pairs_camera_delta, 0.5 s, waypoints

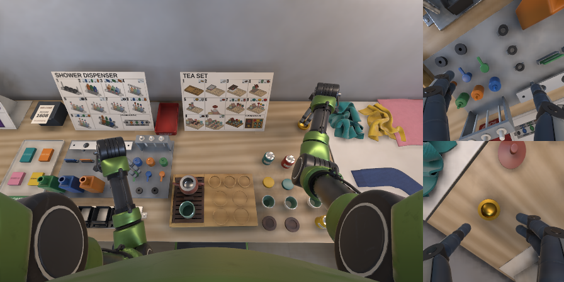R 475 -121 957, 0 48 88, -65 67 -37, 78, tips 0 -49 146, 12 47 147, -12 47 147. L -372 95 829, 0 47 89, -82 -51 27, 126, tips 0 75 145, 12 -74 146, -12 -74 146. Base. Head 0 62. Camera 1694, 0 -47 -88

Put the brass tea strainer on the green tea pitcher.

R: position x=+11 y=+32 z=+69 rotation rx=+0.4 ry=+0.9 rz=+1.7 grip=+1 thumb thumb_x=+0 thumb_y=+0 thumb_z=+0 index index_x=+0 index_y=+1 index_z=+0 middle middle_x=+0 middle_y=+1 middle_z=+0 | L: position x=+0 y=+0 z=+0 thumb thumb_x=+0 thumb_y=+1 thumb_z=+0 index index_x=+0 index_y=+0 index_z=+0 middle middle_x=+0 middle_y=+0 middle_z=+0 | base forward=+0 left=+0 turn_left=+0.0 | head pan=-0.1 tilt=-0.1
